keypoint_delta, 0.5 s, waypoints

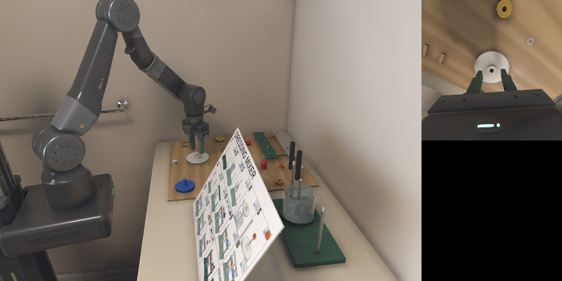R -83 576 1090, 0 100 0, 68 0 -73, 41. Base. Camera 632, -2 44 90, 100 5 0

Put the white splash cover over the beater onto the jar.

R499525499 B500500500
